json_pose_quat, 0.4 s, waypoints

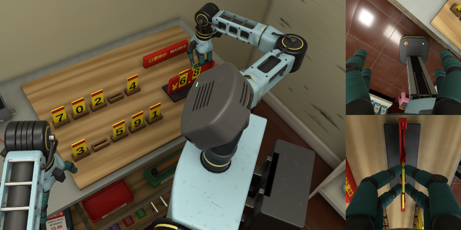R 233 -572 138, -1 3 -100, -83 56 2, 0, tips 19 -7 130, 19 7 130, -19 7 131, -19 -7 130. L 378 162 334, 0 0 -100, 0 -100 0, 112, tips 19 66 131, 19 -66 131, -19 -66 131, -19 66 131. Base. Camera 61 410 1115, 14 -58 -80, -93 -35 9
{"right": {"position": [0.233, -0.572, 0.138], "rotation": [0.000, -0.468, 0.884, 0.014], "gripper": 0.000, "thumb": [0.019, -0.007, 0.130], "index": [0.019, 0.007, 0.130], "middle": [-0.019, 0.007, 0.131], "ring": [-0.019, -0.007, 0.130]}, "left": {"position": [0.378, 0.162, 0.334], "rotation": [0.000, 1.000, 0.001, -0.001], "gripper": 0.112, "thumb": [0.019, 0.066, 0.131], "index": [0.019, -0.066, 0.131], "middle": [-0.019, -0.066, 0.131], "ring": [-0.019, 0.066, 0.131]}, "base": [0.000, 0.000, 0.000]}

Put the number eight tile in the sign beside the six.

{"right": {"position": [0.233, -0.572, 0.122], "rotation": [0.001, -0.468, 0.884, 0.013], "thumb": [0.019, 0.006, 0.124], "index": [0.019, -0.014, 0.118], "middle": [-0.019, -0.014, 0.118], "ring": [-0.019, 0.014, 0.118]}, "left": {"position": [0.377, 0.162, 0.333], "rotation": [0.000, 1.000, 0.001, 0.000]}}
